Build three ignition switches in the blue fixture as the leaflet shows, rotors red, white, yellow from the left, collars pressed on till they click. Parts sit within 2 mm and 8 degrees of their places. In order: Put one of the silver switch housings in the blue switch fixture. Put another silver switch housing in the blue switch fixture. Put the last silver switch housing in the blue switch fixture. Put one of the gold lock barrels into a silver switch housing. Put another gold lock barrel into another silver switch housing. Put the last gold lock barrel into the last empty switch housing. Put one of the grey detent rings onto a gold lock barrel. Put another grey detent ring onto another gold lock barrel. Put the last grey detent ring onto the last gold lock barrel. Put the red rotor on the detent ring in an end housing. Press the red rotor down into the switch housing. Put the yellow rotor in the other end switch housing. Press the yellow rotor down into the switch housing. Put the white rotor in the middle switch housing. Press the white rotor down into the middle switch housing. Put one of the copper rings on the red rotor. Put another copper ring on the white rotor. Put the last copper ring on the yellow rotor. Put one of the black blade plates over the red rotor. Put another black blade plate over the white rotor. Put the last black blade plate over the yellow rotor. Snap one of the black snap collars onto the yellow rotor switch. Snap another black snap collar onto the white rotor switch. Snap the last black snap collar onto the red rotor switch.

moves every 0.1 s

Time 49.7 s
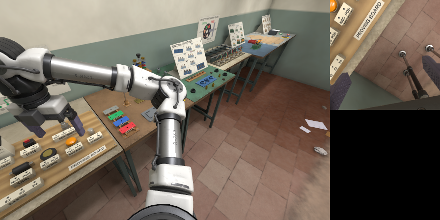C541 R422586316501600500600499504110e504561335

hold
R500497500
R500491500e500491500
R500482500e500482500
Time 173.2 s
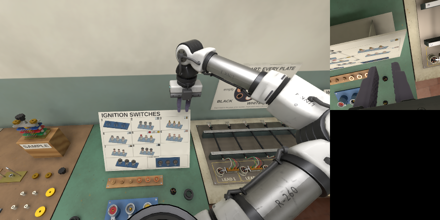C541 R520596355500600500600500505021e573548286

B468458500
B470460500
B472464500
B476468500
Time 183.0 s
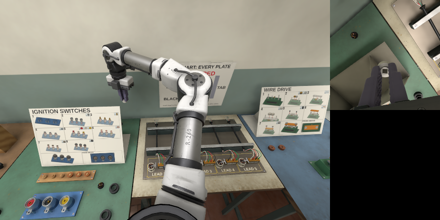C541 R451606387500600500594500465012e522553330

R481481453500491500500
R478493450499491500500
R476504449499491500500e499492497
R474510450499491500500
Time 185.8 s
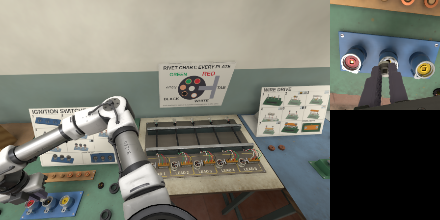C541 R383652292500600500593500538012e464575329

R505510496
R502509499
R500508500
R500507500
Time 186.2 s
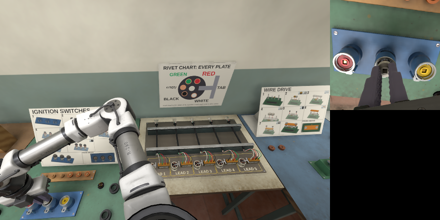C541 R385656290500600500592500539012e464577330

R500506500
R500505500
R500503500
hold
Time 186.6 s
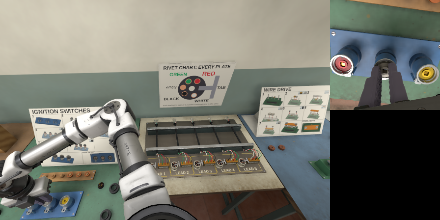C541 R385658290500600500592500539012e464578330

hold
R500500500500500500510
hold
hold
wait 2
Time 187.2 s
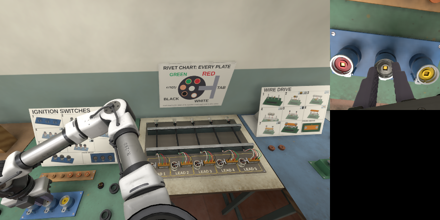C541 R385658290500600500592500539022e464578329

hold
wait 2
R495499498
R491498496
R490499495
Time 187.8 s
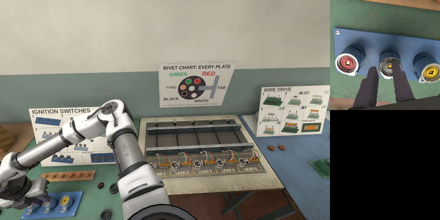C541 R383658290500600500592500540022e462578329

R493501497
R496504499
R499506500
R500506500
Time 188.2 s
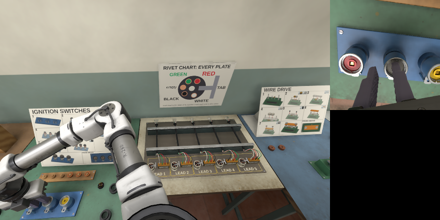C541 R381659289500600500592499540022e460579328

R500505500
R500503500
R500503500
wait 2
R500497500
R500492501
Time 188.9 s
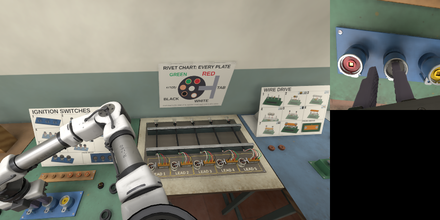C541 R381660289501600500592499540022e460579328

R501487506500502501500
R504487514500505501508
R507491529500509500500
R509497542499513500500
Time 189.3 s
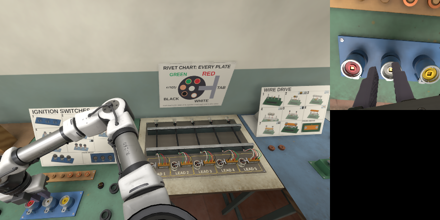C541 R383655295500600500594500533022e464576330

R510500551499517500500
R511500553500518500500
R510500545500515500500
R508500534500511500500
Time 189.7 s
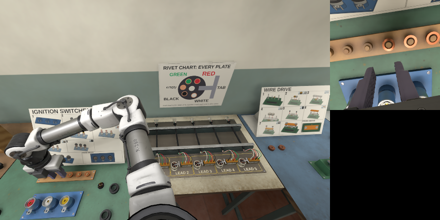C541 R387655314500600500599500511030e474576333

R504500519500506500500
hold
hold
hold
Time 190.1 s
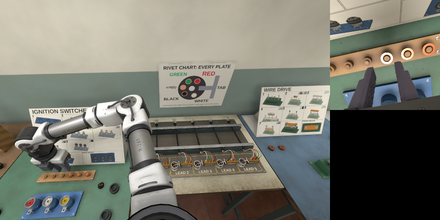C541 R388655319500600500600500506030e476577334

hold
R501513500
R502526500
R502531500
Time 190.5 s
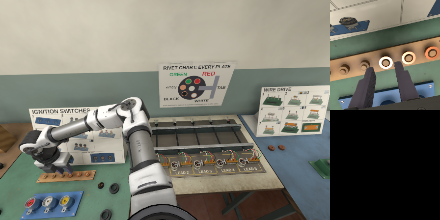C541 R389662319500600500600500506030e475579334

R501525500
R501515500
R501507499
R500501500
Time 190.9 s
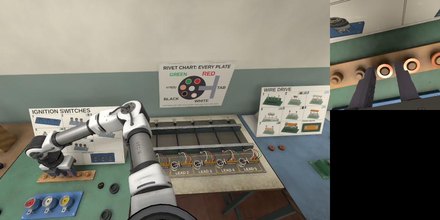C541 R389667319500600500600500506030e475583334

hold
R500500500501500500487
R500500500
R500500500500500500500
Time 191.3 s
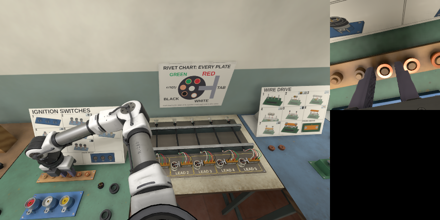C541 R389667319500600500600500506025e475583334

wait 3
R500500500500500500492
hold
hold
R500494500
R499487499
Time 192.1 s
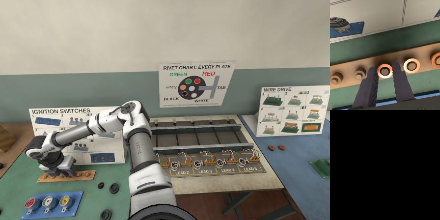C541 R389666319500600500600500506023e475582334

R496475494
R490469486
R481474472
R472485460
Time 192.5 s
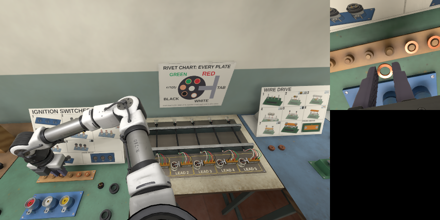C541 R386657316500600500600500506023e471577332

R467494453
R465497453
R470498459
R478499469
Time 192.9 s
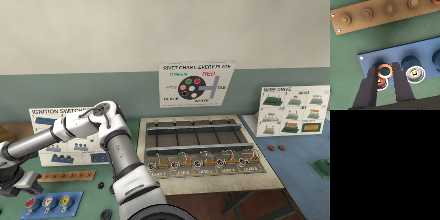C541 R372654296500600500600500506023e455577325

R488499483
R496500493
hold
hold
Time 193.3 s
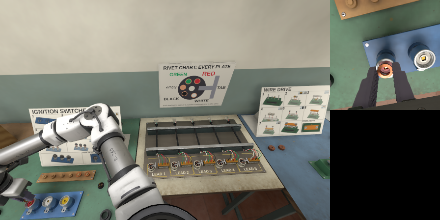C541 R369654291500600500600500506023e452577323

hold
R500508496
R500515493
R500514494
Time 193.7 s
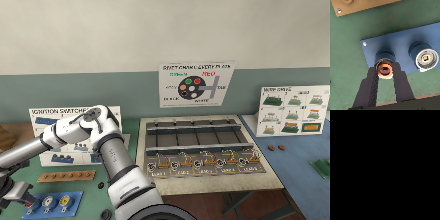C541 R369658289500600500600500506023e451579323

R500506498
hold
R500501500
hold
hold
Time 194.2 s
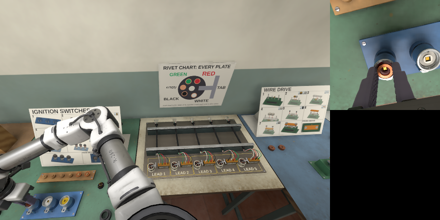C541 R369659289500600500600500506023e451580322

R500500500
R500500500500500500510
hold
hold
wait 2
